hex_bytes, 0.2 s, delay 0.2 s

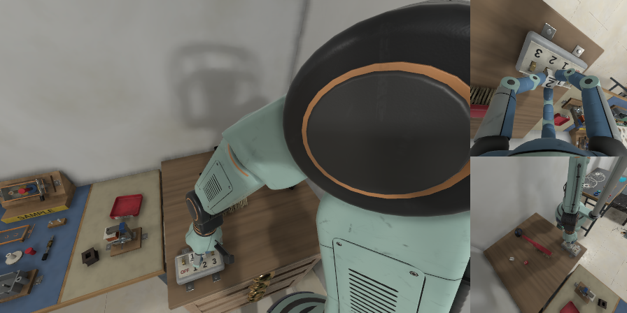R -98 596 207, -16 99 -5, -94 -17 -29, 20, tips 0 -14 145, 18 10 146, -18 10 146. Base. Camera 672, 0 70 72, 100 0 0

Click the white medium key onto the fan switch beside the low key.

8027F184E800800800F67800800800800800800800800800800800800
